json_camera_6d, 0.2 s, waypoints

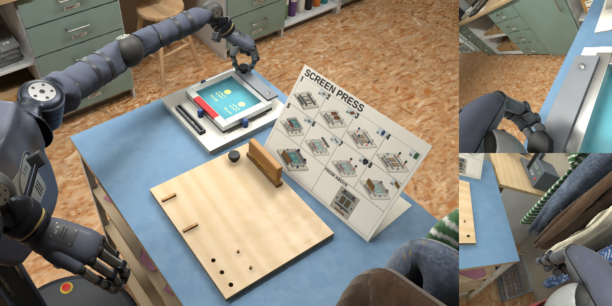R -238 197 825, 0 69 72, 99 11 -10, 96, tips 15 -12 123, 21 106 124, 4 106 125, -13 107 122, -28 104 102. L 48 -299 1651, 0 69 72, -100 -1 2, 27, tips 19 -26 124, 24 -68 125, 6 -67 125, -10 -43 56, -22 -42 51. Base. Camera 1933, 0 -69 -72
{"right": {"position": [-0.238, 0.197, 0.825], "rotation": [0.152, -0.715, 0.682, 0.988, 0.112, -0.103], "gripper": 0.096, "thumb": [0.015, -0.012, 0.123], "index": [0.021, 0.106, 0.124], "middle": [0.004, 0.106, 0.125], "ring": [-0.013, 0.107, 0.122], "little": [-0.028, 0.104, 0.102]}, "left": {"position": [0.048, -0.299, 1.651], "rotation": [-0.022, 0.721, -0.693, -1.000, -0.015, 0.016], "gripper": 0.027, "thumb": [0.019, -0.026, 0.124], "index": [0.024, -0.068, 0.125], "middle": [0.006, -0.067, 0.125], "ring": [-0.010, -0.043, 0.056], "little": [-0.022, -0.042, 0.051]}, "base": [0.000, 0.000, 0.000]}

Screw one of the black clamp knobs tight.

{"right": {"position": [-0.238, 0.198, 0.824], "rotation": [0.152, -0.716, 0.682, 0.988, 0.112, -0.102], "gripper": 0.096, "thumb": [0.015, -0.012, 0.123], "index": [0.021, 0.106, 0.124], "middle": [0.004, 0.106, 0.125], "ring": [-0.013, 0.107, 0.122], "little": [-0.028, 0.104, 0.102]}, "left": {"position": [0.049, -0.298, 1.649], "rotation": [-0.015, 0.721, -0.693, -1.000, -0.010, 0.011], "gripper": 0.012, "thumb": [0.017, -0.053, 0.114], "index": [0.022, -0.055, 0.122], "middle": [0.006, -0.055, 0.120], "ring": [-0.010, -0.042, 0.056], "little": [-0.022, -0.042, 0.051]}, "base": [0.000, 0.000, 0.000]}
